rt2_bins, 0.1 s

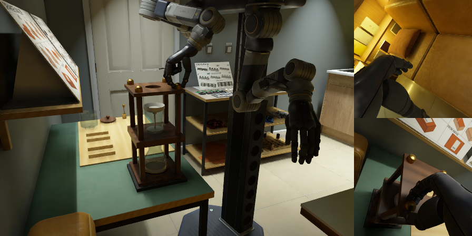R 389 128 384, 0 0 -100, 86 -51 0, 18, tips 15 30 124, 23 63 125, 6 63 126, -10 43 56, -22 42 51. L 224 482 236, 0 0 -100, -70 -72 0, 96, tips 15 12 123, 21 -106 124, 4 -106 125, -13 -107 122, -28 -104 102. Base. Camera 853 857 547, -51 -80 -32, -85 53 0

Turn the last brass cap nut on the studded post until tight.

0 128 128 129 128 128 132 203 128 124 129 128 130 128 128 130 128 128 128 128 128 128 128 128 128 128 128 128 128 0 128 128 128 128 128 128 128 128 128 128 128 128 128 128 128 128 128 128
